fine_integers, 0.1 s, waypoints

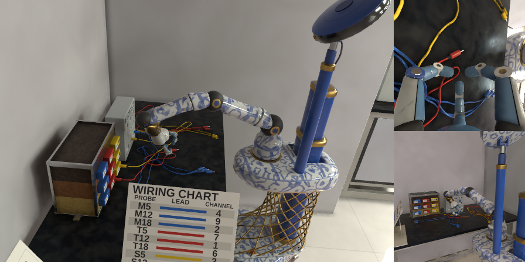R 554 -16 51, -52 -31 -80, -76 59 27, 25, tips 0 -21 133, 18 10 133, -18 11 133. Base. Camera 710 1411 990, -17 -85 -50, -99 15 7
55396,-1647,5121,11928,-21871,349,2546,0,-2062,13283,1780,1009,13278,-1817,1075,13259,0,0,0

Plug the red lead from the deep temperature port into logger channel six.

55504,-1114,4732,10637,-23485,-263,2586,0,-2065,13283,1772,1006,13284,-1877,1109,13305,-56,13,-3
